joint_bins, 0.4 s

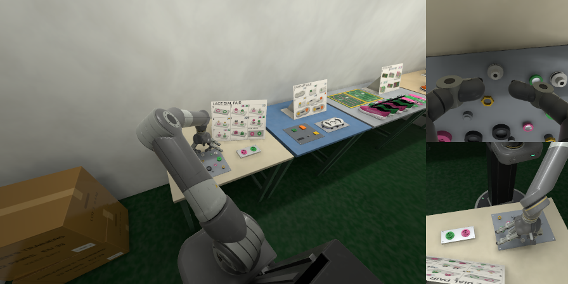R joints -20 52 -53 97 30 67 38, 613 -166 42, 0 0 -100, -29 -96 0, 26, tips 0 -26 158, 30 124 157, 0 23 160, -30 124 157. Torso joints 724. Camera 10 114 777, 62 -37 -70, -52 -86 0

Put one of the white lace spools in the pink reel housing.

130 133 132 129 135 122 127 43 128 128 128 128 128 128 128 128 128 128 128 128 128
